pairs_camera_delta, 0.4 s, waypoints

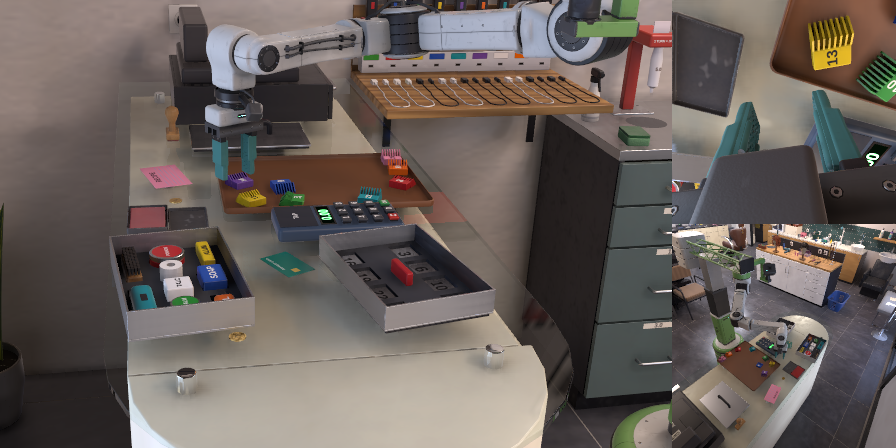R -186 -101 1703, -3 92 38, 77 -22 60, 48. Base. Camera 1660, 3 -92 -38

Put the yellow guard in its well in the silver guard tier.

position x=+0 y=-1 z=+0 rotation rx=+0.0 ry=+0.2 rz=+0.5 | base forward=-34 left=-44 turn_left=+0.0
